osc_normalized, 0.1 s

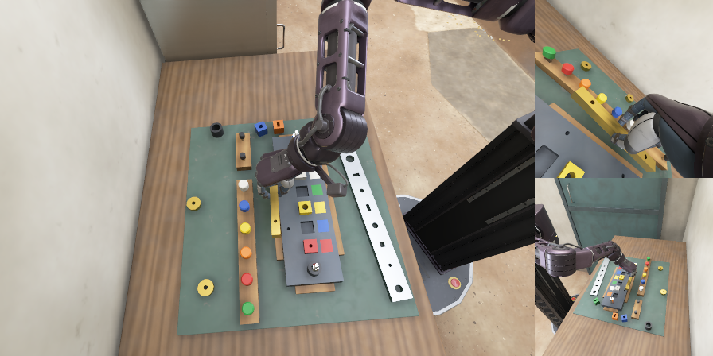R 538 -196 91, 1 0 -100, 94 -35 1, 4, tips 15 28 104, 18 51 106, 5 38 53, -9 35 47, -18 34 43. Base. Camera 630 17 599, -16 -43 -89, -91 41 -3

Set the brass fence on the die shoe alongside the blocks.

[-0.038, 0.007, -0.052, 0.000, 0.000, 0.000, 1.00, 0.000, 0.000, 0.000, 0.000, 0.000, 0.000, 0.000, 0.000, 0.000, 0.000, 0.000, 0.000, 0.000, 0.000, 0.000, 0.000, 0.000, 0.000]
